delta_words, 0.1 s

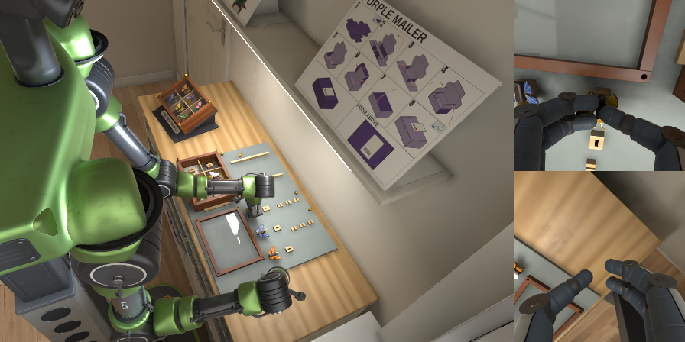R 155 1017 388, 0 100 1, -33 1 -94, 14, tips 0 -16 146, 12 15 147, -12 15 147. L 106 1140 787, 3 100 -5, -43 6 90, 1, tips 0 9 129, 12 -9 131, -12 -9 131. Base. Camera 1982, 8 75 66, 99 -11 0

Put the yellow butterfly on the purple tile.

R right 0 close 1t500500500i500500500m500499500 L left 7 up 28 away 4 close 1t500497498i500503499m500503499 B500500500
